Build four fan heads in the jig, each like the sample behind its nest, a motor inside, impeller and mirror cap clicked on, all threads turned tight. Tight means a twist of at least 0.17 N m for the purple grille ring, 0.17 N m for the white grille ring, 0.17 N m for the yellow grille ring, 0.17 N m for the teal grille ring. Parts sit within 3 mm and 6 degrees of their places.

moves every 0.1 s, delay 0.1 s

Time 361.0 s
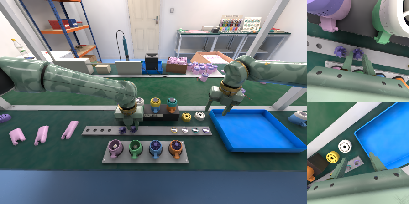C542 R575594334500600500594500466066e616525275 L476609321500600500600500500028e415524295 E500542

L500500499500500500472
hold
hold
hold
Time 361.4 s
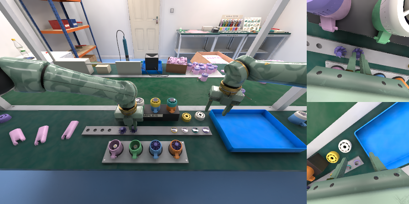C542 R575594334500600500594500466066e616525275 L476609321500600500600500500012e415524295 E500542

L500495500
L500488499
L502479493
L504472484
L507473474
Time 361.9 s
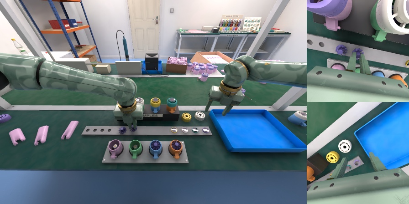C542 R575594334500600500594500466066e616525275 L477603319500600500600500500012e414519293 E500542

L509479463
L510486458
L510489459
L509496468
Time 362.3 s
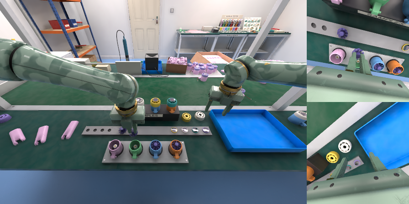C542 R575594334500600500594500466066e616525275 L480595305500600501600500500012e415511290 E500542

L505505480
L502509491
hold
hold
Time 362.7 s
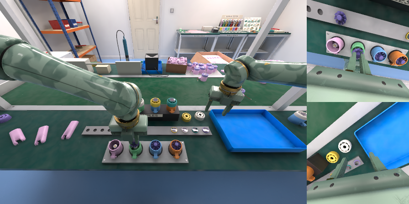C542 R575594334500600500594500466066e616525275 L482597297500600500600500500012e417511291 E500542

hold
hold
hold
L500506500
L500512500
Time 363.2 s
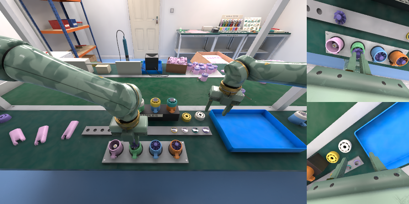C542 R575594334500600500594500466066e616525275 L482598298500600500600500500012e417511291 E500542

L500515500
L499513499
L499513499
L499513499
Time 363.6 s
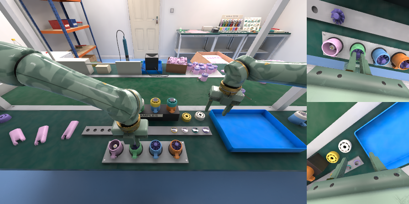C542 R575594334500600500594500466066e616525276 L482602298500600500600500500012e418514293 E500542

L499514499
hold
hold
hold
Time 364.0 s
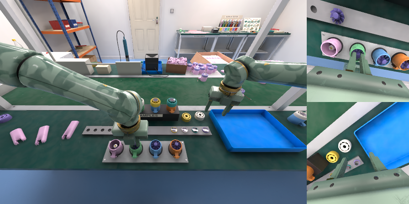C542 R575594334500600500594500466066e616525276 L482603298500600501600500500012e418515293 E500542

L499506500
L499501500
L499500500
L499500499500500500510
hold
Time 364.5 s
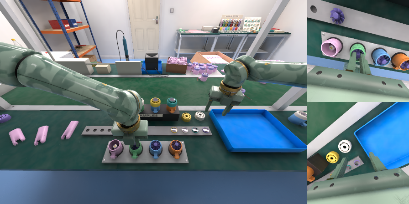C542 R575594334500600500594500466066e616525275 L482602297500600500600500500012e418514293 E500542

hold
L500499500
L500497500
L500490500
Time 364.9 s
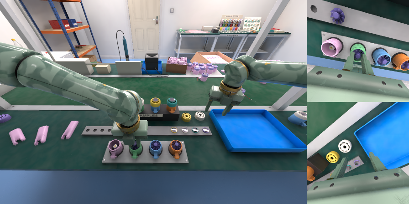C542 R575594334500600500594500466066e616525275 L482602297500600500600500500022e418514293 E500542

L498482502
L490478511
L480481522
L472495531
